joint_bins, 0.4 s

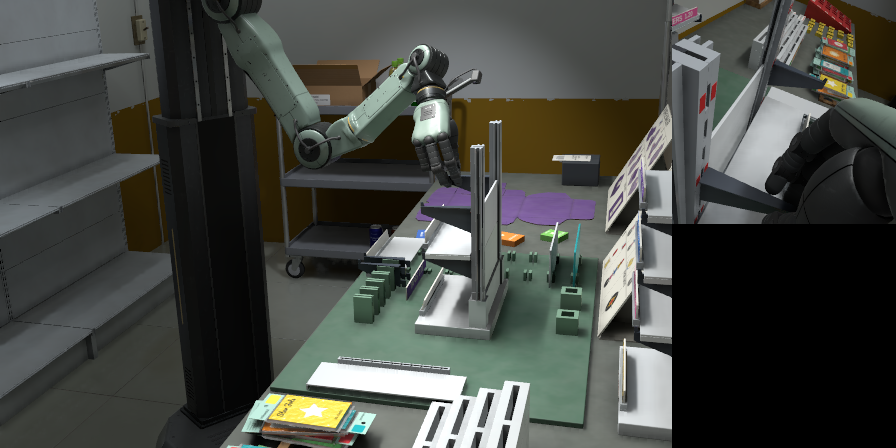R joints -28 26 105 -36 -109 73, 649 182 262, 22 18 -96, 54 -84 -4, 15, tips 19 39 149, 31 73 150, 8 73 150, -13 49 79. Torso joints 717. Base. Camera 1916 -996 705, -79 54 -30, 58 81 -5

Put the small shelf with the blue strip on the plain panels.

131 136 149 126 110 100 44 128 125 128 128 131 128 128 131 129 128 128 128 128 128 128 128
